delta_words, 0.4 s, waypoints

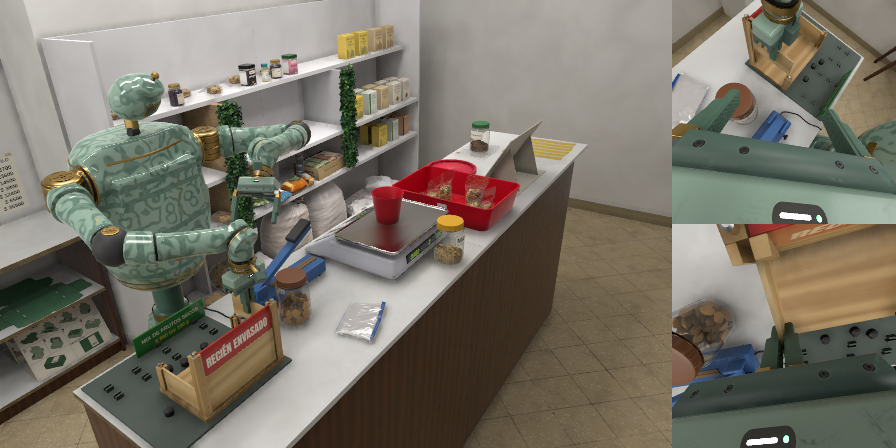R -274 798 1148, -1 100 1, -60 0 -80, 4. L -270 635 1348, -14 72 -68, -98 0 19, 110. Base. Camera 942, -2 44 90, 100 5 0

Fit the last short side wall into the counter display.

R down 16 near 1 tipaway 0 close 4 L right 0 B500500500
